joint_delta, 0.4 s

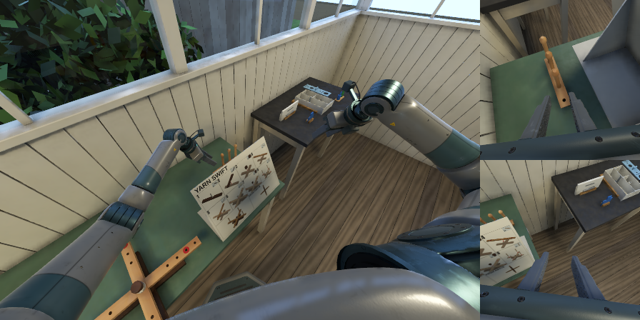R joints 15 70 -3 128 -119 90 41, 534 -479 360, 49 -5 -87, -9 -100 0, 50. L joints 45 6 -40 68 -130 77 -39, 720 -36 128, 14 -48 -87, -96 -30 1, 39. Torso joints 885. Base. Head -16 50. Camera 130 -24 806, 62 -18 -76, -27 -96 0

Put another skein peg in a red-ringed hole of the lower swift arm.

R502500500502501502501500 L522458491406500462456500 B500500500
